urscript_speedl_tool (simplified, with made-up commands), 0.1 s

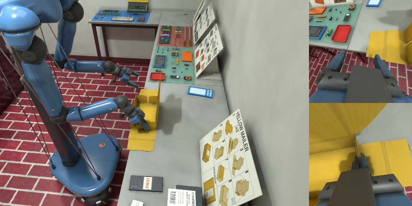R -47 949 859, 58 81 -6, -9 0 -100, 6. L -125 901 1250, 76 62 20, -1 32 -95, 87. Base. Camera 1773, 0 66 75, 100 0 0

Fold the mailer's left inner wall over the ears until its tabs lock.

right: speedl(in_tool([0.000, 0.000, 0.000, 0.00, 0.00, 0.00]), a=5)
right: rq_move(255)
left: speedl(in_tool([-0.156, 0.064, 0.137, -0.04, -0.20, 0.47]), a=5)
left: rq_move(0)
set_base([0.000, 0.000, 0.00])
